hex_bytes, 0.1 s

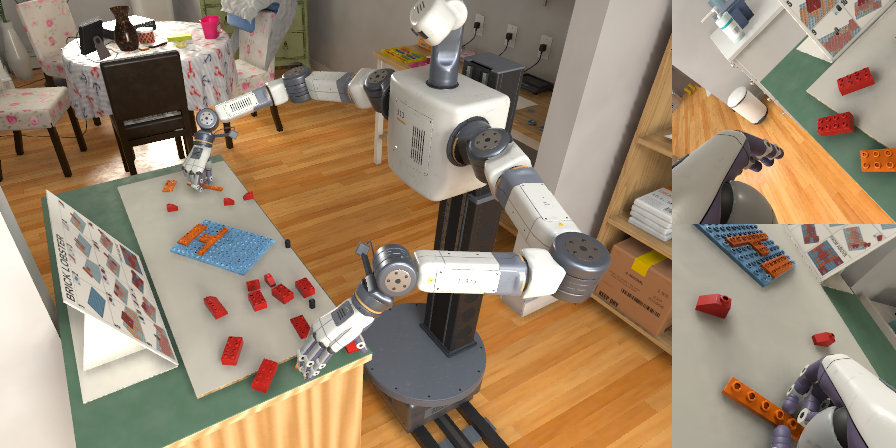R -440 883 1434, 0 100 0, -33 0 -94, 4, tips 18 33 106, 18 60 107, 6 44 72, -10 40 64, -22 39 57. L -10 760 635, 0 100 0, 95 0 31, 96, tips 15 12 123, 21 -106 124, 4 -106 125, -13 -107 122, -28 -104 102. Base. Camera 888, 0 58 81, 100 1 0

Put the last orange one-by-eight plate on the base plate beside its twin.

8018007CC800800800FFF80180F7FF8067F17FE8018017E88018007E8800800800800800800800800800000800800800800800800800800800800800800800800800800800800
